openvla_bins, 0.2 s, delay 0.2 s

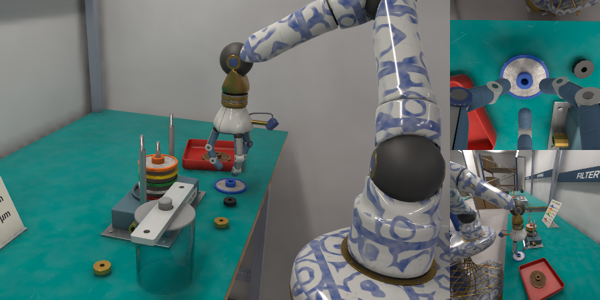R 15 37 1053, -4 93 37, -69 24 -68, 40, tips 0 -28 147, 24 14 146, -24 14 146. Base. Camera 475, 5 -93 -36

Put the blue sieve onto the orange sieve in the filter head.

128 139 132 128 128 128 51 128 135 128 122 125 128 134 125 128 128 128 128
